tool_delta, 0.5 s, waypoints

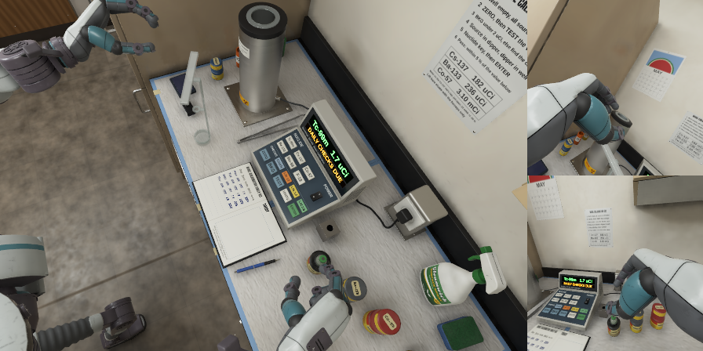R 128 611 83, 5 74 67, 88 -34 32, 23, tips 22 28 153, 22 88 155, 9 54 93. L -232 499 597, 97 25 5, -5 39 -92, 43, tips 22 -26 153, 30 -89 155, 6 -89 154. Camera 921, 5 90 44, 100 -6 0

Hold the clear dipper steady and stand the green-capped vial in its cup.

R481501567510445459501t500500500i500500500m500500500 L481506522466482554499t500499501i500500500m500500500
